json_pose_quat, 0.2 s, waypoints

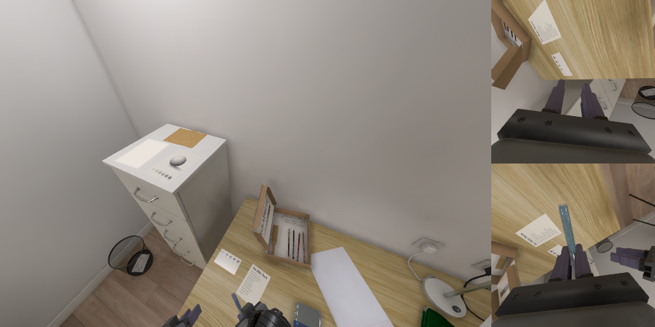R 310 -45 957, 32 23 -92, -33 94 12, 13. L 385 127 909, 52 -46 -72, 4 85 -52, 33. Base. Camera 240 -27 1709, 71 -24 -66, -32 -95 0
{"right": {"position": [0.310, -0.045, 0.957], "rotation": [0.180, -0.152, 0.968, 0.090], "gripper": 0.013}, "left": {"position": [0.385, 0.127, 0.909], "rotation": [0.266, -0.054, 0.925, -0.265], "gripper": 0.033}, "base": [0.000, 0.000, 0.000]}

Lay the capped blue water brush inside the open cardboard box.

{"right": {"position": [0.309, -0.045, 0.958], "gripper": 0.009}, "left": {"position": [0.384, 0.127, 0.908], "rotation": [0.266, -0.055, 0.925, -0.265]}, "base": [0.017, 0.017, 0.052]}
